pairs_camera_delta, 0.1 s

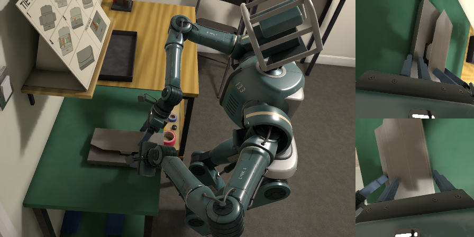R -136 69 1248, -55 73 40, -3 -50 87, 88. L -157 156 1171, -56 20 80, 7 -96 29, 16. Base. Camera 989, 10 -70 -71

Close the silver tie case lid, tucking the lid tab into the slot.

R: position x=-1 y=+2 z=-2 rotation rx=-0.5 ry=-0.2 rz=-0.1 grip=-1 | L: position x=-1 y=+12 z=+10 rotation rx=-1.5 ry=+0.9 rz=-1.3 grip=-1 | base forward=+0 left=+0 turn_left=+0.0
